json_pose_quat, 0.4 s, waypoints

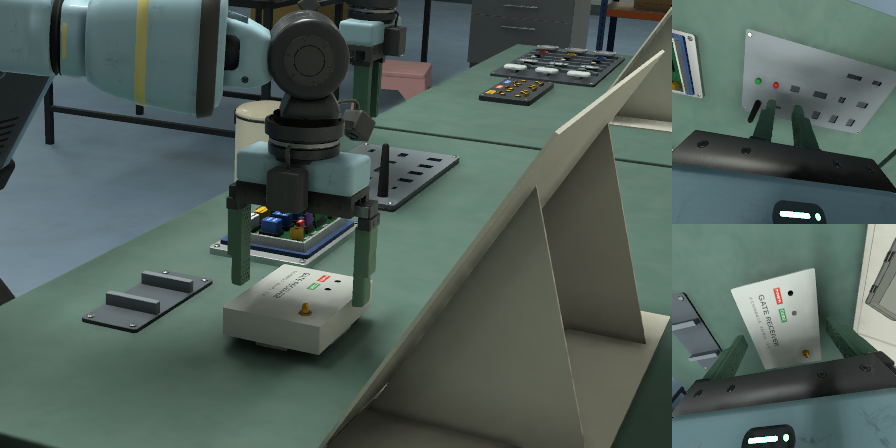R 677 -231 52, 1 0 -100, 100 6 1, 109. L 525 256 110, 0 -1 -100, -6 100 0, 24. Base. Camera 1104 -1095 412, -39 87 -30, 90 43 5
{"right": {"position": [0.677, -0.231, 0.052], "rotation": [0.003, 0.686, 0.728, 0.003], "gripper": 0.109}, "left": {"position": [0.525, 0.256, 0.110], "rotation": [0.001, 0.031, -1.000, 0.002], "gripper": 0.024}, "base": [0.000, 0.000, 0.000]}

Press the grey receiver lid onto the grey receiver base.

{"right": {"position": [0.677, -0.231, 0.032]}, "left": {"position": [0.524, 0.256, 0.110]}}
